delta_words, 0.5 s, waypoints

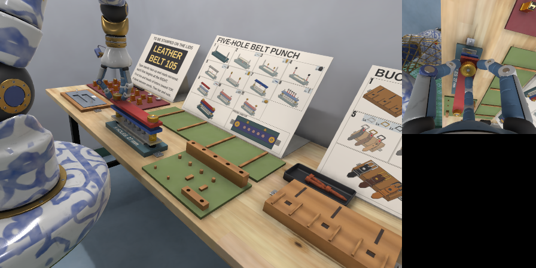R -243 270 789, 0 100 0, 90 0 43, 36, tips 0 -27 147, 22 13 147, -23 13 147. Base. Camera 386, 4 44 90, 99 -10 0

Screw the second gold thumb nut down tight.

R right 0 ccw 68 open 1t500499500i501500500m499500500 B500500500
